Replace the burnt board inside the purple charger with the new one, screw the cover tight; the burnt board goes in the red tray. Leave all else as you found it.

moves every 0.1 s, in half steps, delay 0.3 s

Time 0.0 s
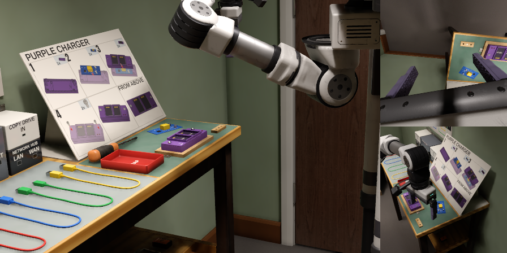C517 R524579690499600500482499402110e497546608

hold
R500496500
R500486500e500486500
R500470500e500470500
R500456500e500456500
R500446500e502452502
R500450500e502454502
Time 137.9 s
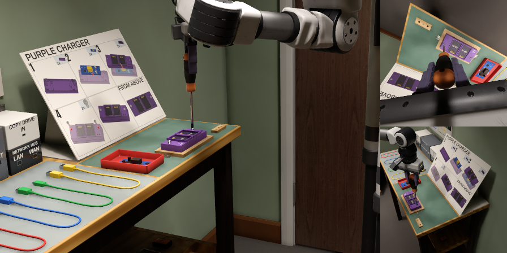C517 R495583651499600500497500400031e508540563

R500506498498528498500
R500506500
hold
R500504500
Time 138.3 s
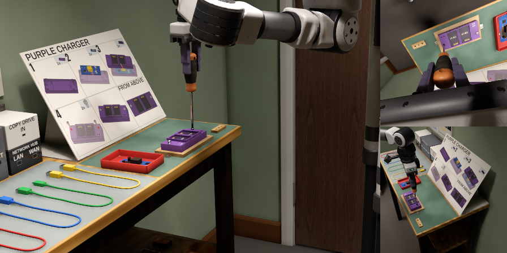C517 R495583650499600500437499422031e509540562

R500494500500492500500
R500484502500478500500
R501482504498438500500
R499490506500400498500
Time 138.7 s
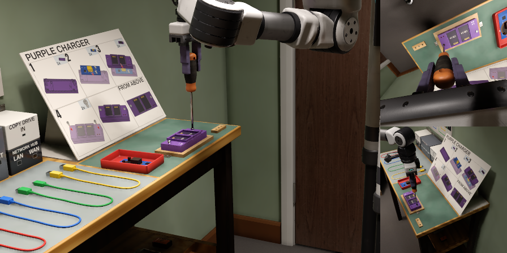C517 R495583651499600500437499423031e509540562

R499498504500380498500
R499500504500376500500
R499500504500376500500e521444502
R496500503500376500500e511472502
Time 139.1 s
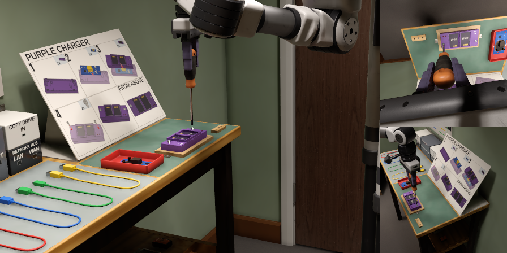C517 R495581651500600499483499401031e510532563

R494498503500376500500e506484499
R494500503500376500500e498500500
R494500501500376500500e500498500
R496500499500376500500e498510498
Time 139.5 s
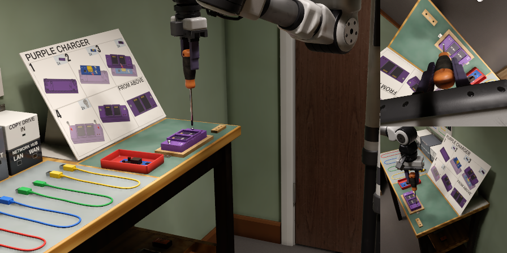C517 R495581652500600499566499425031e512524564

R495498497500376500500e504496499
R495500497500376500500e502502498
R497500496500376500500e501504496
R497500496500376500500e501506496
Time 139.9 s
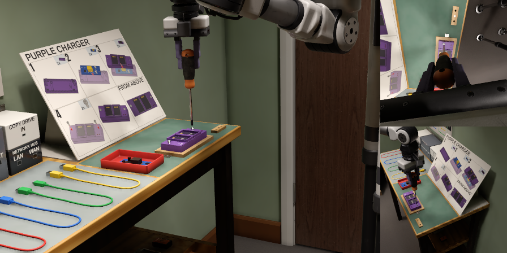C517 R494581652501600500600499503031e512525564

R499500496500376500500e505498495
R499500496500376500500e506496497
R501500496500376498500e501506496
R501498494500376498500e505498495
